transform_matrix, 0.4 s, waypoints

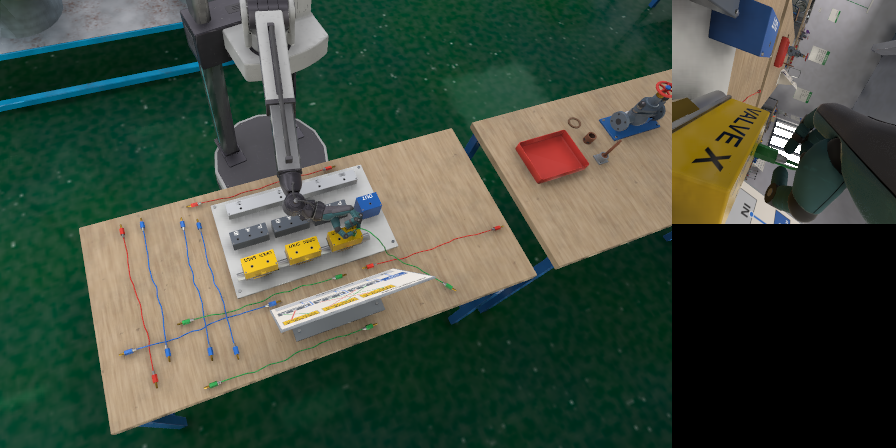R 825 -75 959, 92 21 -34, -18 98 12, 4, tips 17 31 105, 18 65 105, 6 34 81, -8 30 75, -18 31 66. Base. Camera 1253 -544 2276, -33 29 -90, 50 86 9
matrix: -0.358 -0.180 0.916 0.825 0.051 0.976 0.211 -0.075 -0.932 0.122 -0.340 0.959; gripper: 0.004; thumb: 0.017 0.031 0.105; index: 0.018 0.065 0.105; middle: 0.006 0.034 0.081; ring: -0.008 0.030 0.075; little: -0.018 0.031 0.066
base: 0.000 0.000 0.000

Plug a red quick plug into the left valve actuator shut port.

matrix: -0.359 -0.180 0.916 0.817 0.051 0.976 0.211 -0.077 -0.932 0.122 -0.341 0.962; thumb: 0.017 0.031 0.104; index: 0.018 0.064 0.105; middle: 0.006 0.036 0.086; ring: -0.008 0.032 0.078; little: -0.018 0.033 0.071
